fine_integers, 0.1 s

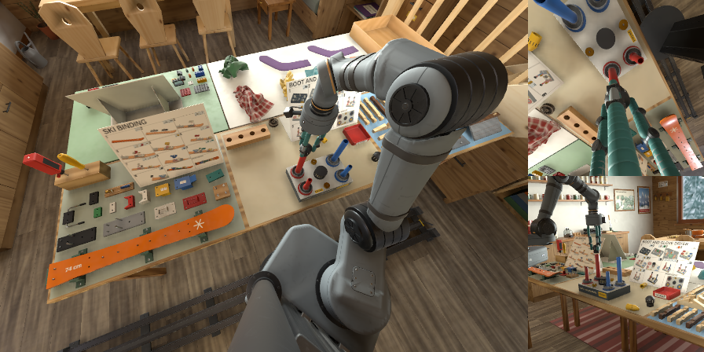R 403 306 254, 0 1 -100, -46 -89 -1, 44. Base. Camera -10 205 828, 35 25 -90, 58 -81 0
40272,30610,25417,-30473,7367,19,4368,0,0,0

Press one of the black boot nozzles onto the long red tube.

40412,30587,24717,-30468,7380,24,3039,-1,1,0
